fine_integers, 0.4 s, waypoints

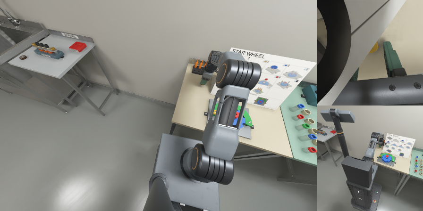R 619 -29 43, 0 0 -100, -98 22 0, 45. Base. Head 12 60. Camera 5 180 638, 49 10 -87, 21 -98 0
61856,-2899,4262,19641,-24516,-14,4509,0,0,0,2100,10488

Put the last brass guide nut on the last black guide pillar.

61736,-2974,3213,20778,-23557,-13,4509,5,0,-2,2094,10484
